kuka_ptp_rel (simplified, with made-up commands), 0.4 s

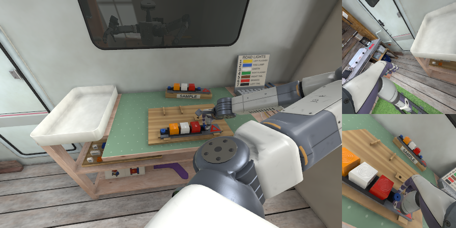R joints 59 135 -98 127 40 -33 80, 203 -613 55, 1 -1 -100, 63 -78 1, 10, tips 15 30 124, 16 64 125, 7 45 70, -10 41 62, -21 41 56. L joints 89 14 -68 86 53 -97 62, 625 2 258, 0 0 -100, -100 0 0, 96, tips 15 12 123, 21 -106 124, 4 -106 125, -13 -107 122, -28 -104 102. Torso joints 649. Base. Head -59 39. Camera 94 -74 552, 40 -67 -63, -86 -52 0

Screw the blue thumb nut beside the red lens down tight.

R: PTP_REL {A1 -0.02, A2 -0.03, A3 -0.03, A4 -0.09, A5 0.02, A6 0.09, A7 -0.02}
R: GRIP(15.9)
R: SET_thumb({thumb_x -4.5, thumb_y -15.0, thumb_z 3.2})
R: SET_index({index_x 0.0, index_y 14.7, index_z 2.8})
L: PTP_REL {A1 0.02, A2 -0.07, A3 -0.02, A4 -0.03, A5 -0.01, A6 -0.02, A7 0.02}
